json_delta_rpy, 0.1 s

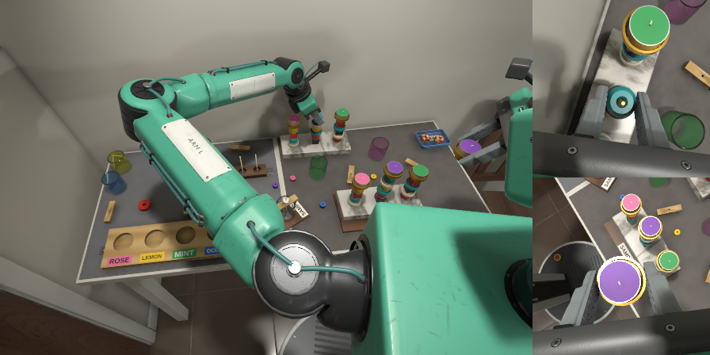R 370 -54 339, 7 49 -87, 99 -13 0, 46. L 650 226 139, 19 -46 -87, -92 -39 0, 28. Base. Camera -59 250 788, 57 13 -81, 15 -99 -4

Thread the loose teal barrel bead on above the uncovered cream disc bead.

{"right": {"grip": 0.30}, "left": {"position": {"x": -0.3, "y": 0.2, "z": -0.5}, "grip": 0.38}}
